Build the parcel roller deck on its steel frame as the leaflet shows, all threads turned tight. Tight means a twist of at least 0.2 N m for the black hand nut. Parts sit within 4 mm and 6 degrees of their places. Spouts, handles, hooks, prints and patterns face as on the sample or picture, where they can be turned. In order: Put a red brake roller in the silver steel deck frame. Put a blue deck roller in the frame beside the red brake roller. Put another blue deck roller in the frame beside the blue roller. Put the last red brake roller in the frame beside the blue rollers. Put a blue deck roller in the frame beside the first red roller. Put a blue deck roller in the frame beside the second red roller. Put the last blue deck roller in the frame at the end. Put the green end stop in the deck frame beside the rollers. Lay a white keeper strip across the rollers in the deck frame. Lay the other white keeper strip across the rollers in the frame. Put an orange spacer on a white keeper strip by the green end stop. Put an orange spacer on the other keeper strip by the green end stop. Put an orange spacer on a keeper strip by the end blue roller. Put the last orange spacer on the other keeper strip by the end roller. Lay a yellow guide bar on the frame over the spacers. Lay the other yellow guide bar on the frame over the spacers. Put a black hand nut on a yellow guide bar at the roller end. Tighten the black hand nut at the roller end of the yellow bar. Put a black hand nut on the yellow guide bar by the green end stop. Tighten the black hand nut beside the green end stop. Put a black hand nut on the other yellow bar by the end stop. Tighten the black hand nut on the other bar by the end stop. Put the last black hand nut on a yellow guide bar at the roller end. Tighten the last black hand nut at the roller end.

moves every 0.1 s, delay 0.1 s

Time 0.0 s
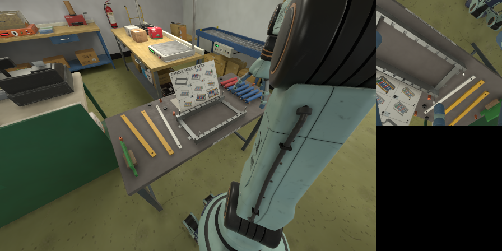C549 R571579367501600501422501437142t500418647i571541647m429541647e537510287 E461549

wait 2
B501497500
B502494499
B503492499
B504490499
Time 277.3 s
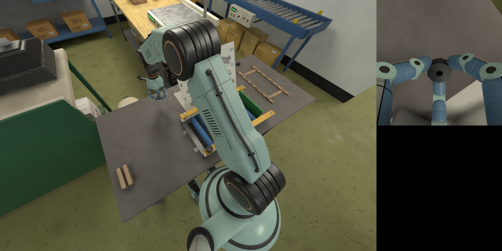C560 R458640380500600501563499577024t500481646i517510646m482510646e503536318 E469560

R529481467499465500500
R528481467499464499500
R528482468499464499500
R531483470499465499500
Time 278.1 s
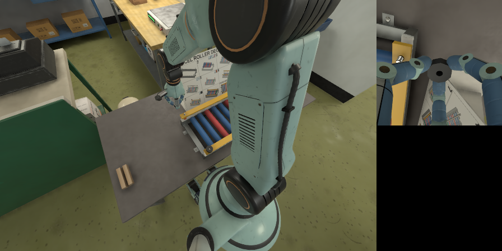C560 R491625353499600501456498590024t500481646i517510646m482510646e524511293 E469560

R549491485499469499500
R550492489499471499500
R551494492499474499500
R552496495500476499500
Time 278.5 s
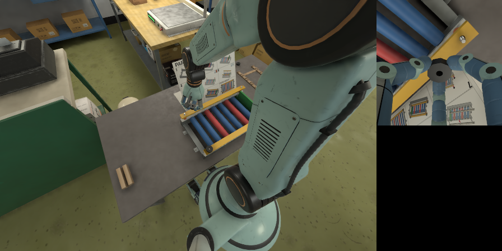C560 R510622348499600501426499567024t500481646i517510646m482510646e533506283 E469560

R553498498500477499500
R553499500499479499500
R554499501499480499500
R554500502500480499500
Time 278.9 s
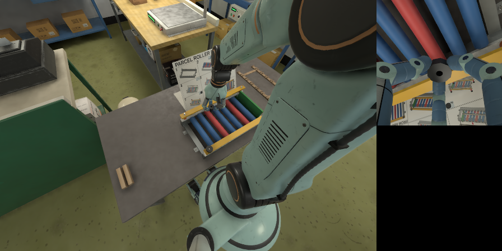C560 R537622347499600500407499536024t500481646i517510646m482510646e537505279 E469560

R553500502500480499500
R554500502500480499500
R554500502500480499500
R555500502500480499500
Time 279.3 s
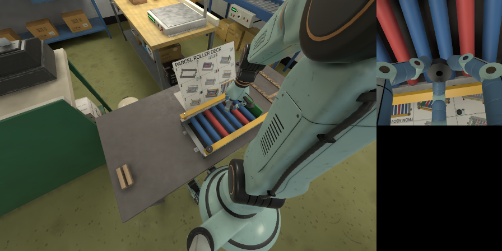C560 R557622347499600500400499510024t500481646i517510646m482510646e539505282 E469560

R554500502500480499500
R554499502500480499500
R554500502500480499500
R554500502500481499500
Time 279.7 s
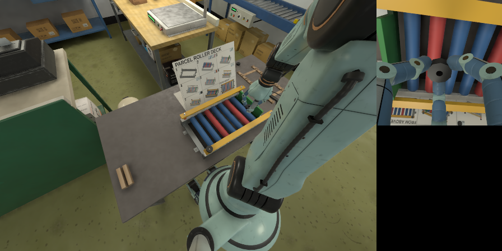C560 R581622347499600500402499479024t500481646i517510646m482510646e546507288 E469560

R555500502500481499500
R553500502501481499500
R549500502501482499500
R538500502500486499500
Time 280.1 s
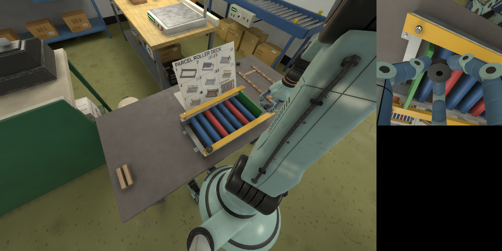C560 R603621347500600500412500452024t500481646i517510646m482510646e556510294 E469560

R526500501500491499500i479491488m522488487
R513500501500495499500
hold
R500500500500500499500
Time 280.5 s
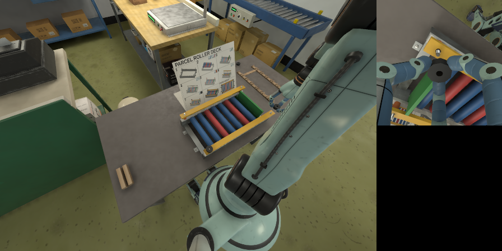C560 R610621347500600500417500444024t500481646i517510646m482510646e559511296 E469560

hold
R500502500
R500508501
R501514501
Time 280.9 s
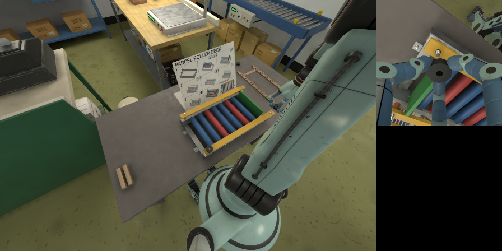C560 R610624347501600500417501444024t500481646i517510646m482510646e560512297 E469560

R501517501
R501516501
R500510500
R500503500
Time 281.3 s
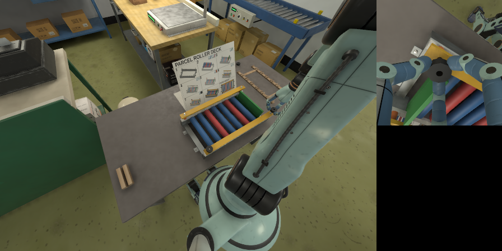C560 R611629347501600500417501444024t500481646i517510646m482510646e562513299 E469560

hold
hold
R500501500
R500503500
R500505500
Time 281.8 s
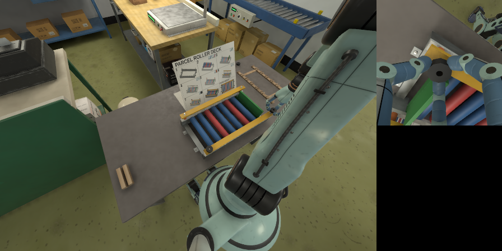C560 R611630348501600500417501444024t500481646i517510646m482510646e562514300 E469560

R500506500
R500506500
hold
hold
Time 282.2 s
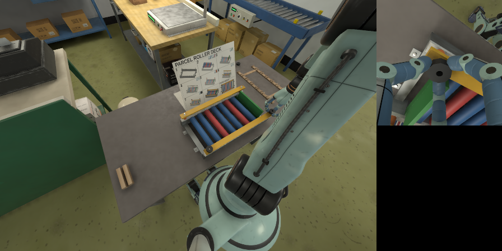C560 R611632348501600500417501444024t500481646i517510646m482510646e563514301 E469560

R500501500500505500500
R500502500500514500500
R500502500500530500500
R500502500500546500500
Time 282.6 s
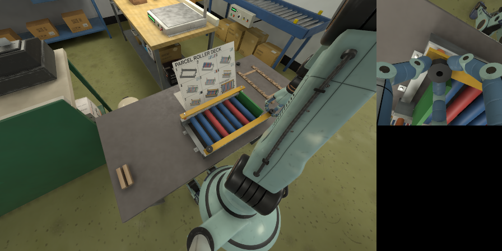C560 R611632348501600500406501466024t500481645i517510646m482510646e563514301 E469560

R500502500500553500500
R500502500500555500500t499514493
R500502501500555500500
R500502501500555500500
